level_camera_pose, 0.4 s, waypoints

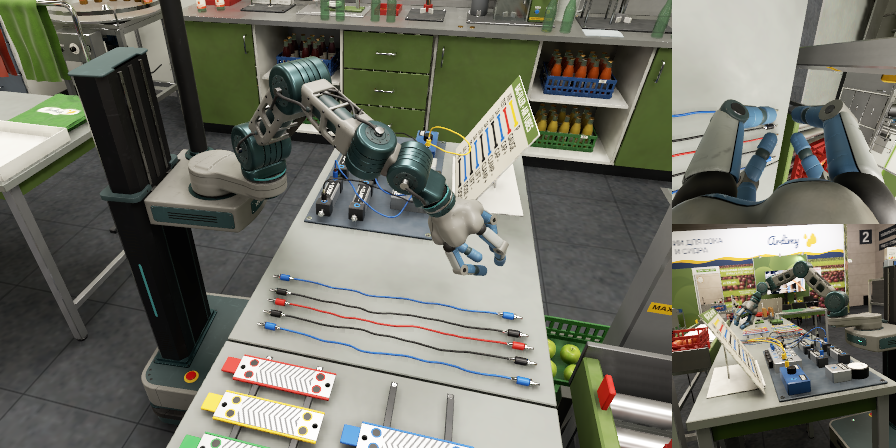R 293 597 711, 64 76 -1, 52 -45 -72, 34, tips 0 -27 157, 27 0 158, 0 27 157, -27 0 157. Base. Camera 1584, 0 59 81, 100 1 0
R573649428564576499552455428034t500500500i500500500m500500500r500500500 B500500500

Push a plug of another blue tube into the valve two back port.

R580656411578559481524443421034
